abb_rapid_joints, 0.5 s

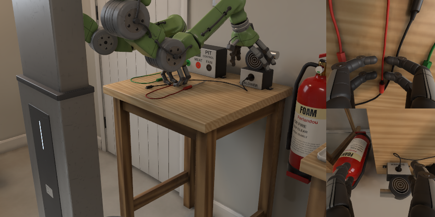R joints 6 -23 61 85 141 116 44, 538 -249 141, 47 -5 -88, 1 100 -6, 126, tips 18 -74 147, 18 74 147, -18 74 147, -18 -74 147. L joints -18 -12 49 66 46 -129 -21, 462 73 -3, 0 0 -100, -7 100 0, 15, tips 18 16 130, 18 -14 130, -18 -14 130, -18 14 130. Torso joints 757. Base. Camera -568 -978 454, 63 69 -36, 74 -68 -1
T_ROB_R: MoveAbsJ [6.4,-23.3,60.9,85.3,141.2,116.3,44.2], vmax, fine, tool0;
T_ROB_R: g_MoveTo 126.1;
T_ROB_R: Set_thumb [18.3,-74.0,146.8];
T_ROB_R: Set_index [18.4,74.4,146.7];
T_ROB_R: Set_middle [-18.4,74.0,146.6];
T_ROB_R: Set_ring [-18.4,-74.1,146.8];
T_ROB_L: MoveAbsJ [-18.0,-12.1,49.2,65.6,46.3,-128.9,-21.4], vmax, fine, tool0;
T_ROB_L: g_MoveTo 14.5;
T_ROB_L: Set_thumb [18.4,16.4,130.0];
T_ROB_L: Set_index [18.4,-14.1,129.6];
T_ROB_L: Set_middle [-18.4,-14.4,129.7];
T_ROB_L: Set_ring [-18.4,13.9,129.6];
Set_torso [757.2];
Set_base [0.0,0.0,0.0];

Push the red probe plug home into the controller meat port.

T_ROB_R: MoveAbsJ [6.4,-23.2,60.9,85.2,141.2,116.3,44.2], vmax, fine, tool0;
T_ROB_R: Set_thumb [18.4,-73.9,146.9];
T_ROB_R: Set_index [18.4,74.3,146.8];
T_ROB_R: Set_middle [-18.4,73.9,146.7];
T_ROB_R: Set_ring [-18.4,-73.5,147.0];
T_ROB_L: MoveAbsJ [-16.2,-6.8,46.9,61.8,45.4,-127.5,-24.2], vmax, fine, tool0;
T_ROB_L: g_MoveTo 31.4;
T_ROB_L: Set_thumb [18.4,23.9,131.2];
T_ROB_L: Set_index [18.4,-23.7,130.5];
T_ROB_L: Set_middle [-18.4,-23.8,130.4];
T_ROB_L: Set_ring [-18.4,25.2,130.6];
Set_base [0.1,0.0,0.0];
